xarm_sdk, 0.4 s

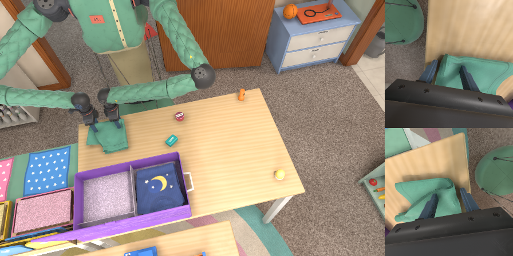R 499 -208 800, 10 0 -99, -99 0 -10, 55. L 503 -78 799, 10 0 -100, 100 0 10, 55. Base. Camera 1391 236 2048, -52 6 -85, 20 98 -5
right.set_servo_cartesian([498.7, -208.0, 800.0, -174.2, -0.1, -90.2])
right.set_gripper_position(421)
left.set_servo_cartesian([502.8, -78.1, 799.4, 174.4, -0.1, 90.1])
left.set_gripper_position(423)
base.move(0.0, 0.0, 0.0)

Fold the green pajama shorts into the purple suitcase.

right.set_servo_cartesian([500.8, -208.2, 796.5, -174.2, -0.1, -90.1])
right.set_gripper_position(391)
left.set_servo_cartesian([505.6, -78.5, 796.2, 174.3, 0.0, 90.1])
left.set_gripper_position(385)
base.move(-0.1, -0.2, 0.0)
